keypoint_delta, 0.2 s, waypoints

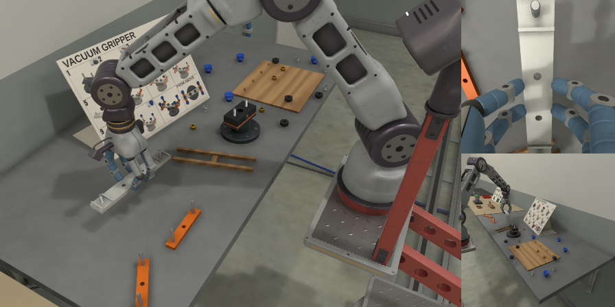R -232 656 685, 0 100 0, -82 0 57, 31, tips 18 -23 146, 18 23 146, -18 23 146, -18 -23 146. Base. Camera 750, 0 65 76, 100 0 0

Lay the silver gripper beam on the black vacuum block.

R577474575489500510513500492t500512496i500482494m500482494r500516495 B500500500
